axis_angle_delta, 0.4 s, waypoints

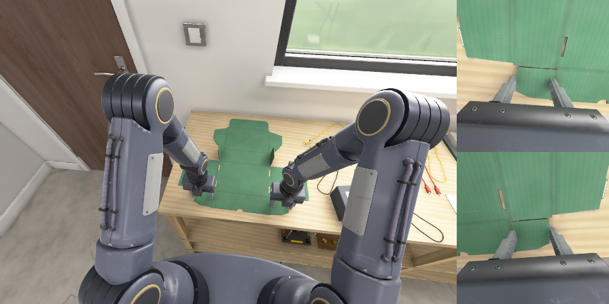R 396 -156 15, -1 2 -100, -3 -100 -2, 60. L 403 149 15, 0 -1 -100, -2 -100 1, 60. Base. Head 6 52. Camera 47 8 765, 61 7 -79, 11 -99 0

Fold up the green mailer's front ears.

right position: 0.1 1.2 2.5; rotation: -0.92 -0.29 0.25 0.6; gripper: 6.0
left position: 0.0 -1.4 2.4; rotation: 0.60 -0.09 -0.80 0.6; gripper: 6.0
base: 0.0 0.0 0.0
head: -0.1 0.0
